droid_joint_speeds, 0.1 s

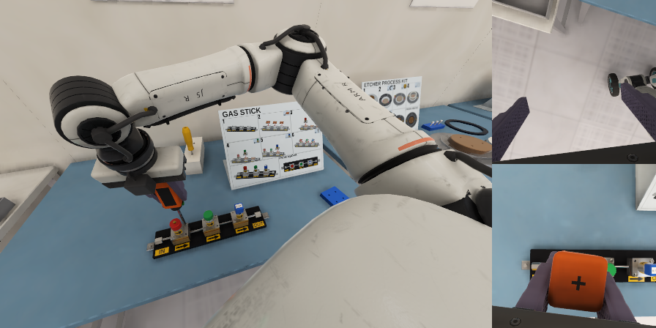R joints 109 22 -97 108 -88 93 -63, 441 -85 1040, 25 -16 -95, -54 -84 0, 42. L joints 10 129 -1 90 129 -99 0, 327 501 1210, 0 0 -100, 0 -100 0, 128. Torso joints 389. Base. Head -41 41. Camera 132 -55 1366, 56 -50 -66, -66 -75 0

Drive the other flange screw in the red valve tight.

[0.00, 0.00, 0.00, 0.00, 0.00, 0.00, 0.00, 0.75, 0.00, 0.00, 0.00, 0.00, 0.00, 0.00, 0.00, 0.00, 0.000, 0.000, 0.000, 0.00, 0.00, 0.00]
